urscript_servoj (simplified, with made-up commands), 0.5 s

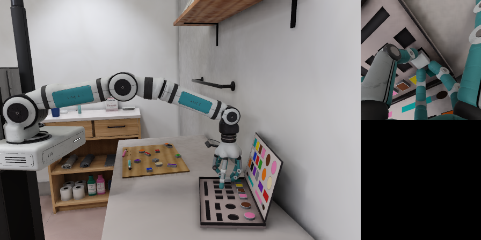R joints -12 71 41 0 68 9, 780 157 35, 0 0 -100, 100 5 0, 27, tips 0 -21 147, 104 -34 136, 13 17 147, -13 18 147, -103 -34 137. Torso joints 663. Base. Camera 717 -851 474, -12 97 -20, 99 12 -2
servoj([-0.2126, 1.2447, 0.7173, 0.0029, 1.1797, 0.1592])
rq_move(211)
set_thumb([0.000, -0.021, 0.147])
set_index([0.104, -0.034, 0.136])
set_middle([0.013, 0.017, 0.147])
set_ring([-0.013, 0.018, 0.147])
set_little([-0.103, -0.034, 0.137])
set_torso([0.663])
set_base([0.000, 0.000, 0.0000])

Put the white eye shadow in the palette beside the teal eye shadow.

servoj([-0.2130, 1.2606, 0.7073, 0.0015, 1.1767, 0.1621])
rq_move(236)
set_thumb([0.000, -0.017, 0.145])
set_index([0.104, -0.034, 0.137])
set_middle([0.012, 0.014, 0.146])
set_ring([-0.013, 0.015, 0.146])
